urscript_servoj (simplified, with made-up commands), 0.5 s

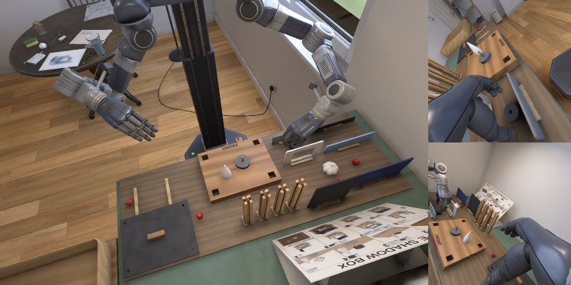R joints 78 47 -42 110 91 -94 -17, 410 -274 1157, 13 39 -91, 78 53 34, 96, tips 15 -12 123, 21 106 124, 4 106 125, -13 107 122, -28 104 102. L joints 61 61 -86 73 98 -77 -80, 473 253 920, 0 0 -100, -5 100 0, 73, tips 15 -3 124, 24 -91 126, 6 -91 126, -10 -40 66, -22 -40 59. Torso joints 667. Base. Camera 953 -127 1708, -59 7 -80, 27 95 -12
right: servoj([1.3528, 0.8175, -0.7310, 1.9260, 1.5940, -1.6377, -0.3043])
right: rq_move(0)
right: set_thumb([0.015, -0.012, 0.123])
right: set_index([0.021, 0.106, 0.124])
right: set_middle([0.004, 0.106, 0.125])
right: set_ring([-0.013, 0.107, 0.122])
right: set_little([-0.028, 0.104, 0.102])
left: servoj([1.0622, 1.0680, -1.4965, 1.2756, 1.7085, -1.3450, -1.4032])
left: rq_move(62)
left: set_thumb([0.015, -0.003, 0.124])
left: set_index([0.024, -0.091, 0.126])
left: set_middle([0.006, -0.091, 0.126])
left: set_ring([-0.010, -0.040, 0.066])
left: set_little([-0.022, -0.040, 0.059])
set_torso([0.667])
set_base([0.000, 0.000, 0.0000])

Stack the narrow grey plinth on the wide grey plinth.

left: servoj([1.0251, 1.0466, -1.4982, 1.2029, 1.7090, -1.3655, -1.5002])
left: rq_move(64)
left: set_thumb([0.015, -0.005, 0.124])
left: set_index([0.024, -0.090, 0.126])
left: set_middle([0.006, -0.089, 0.126])
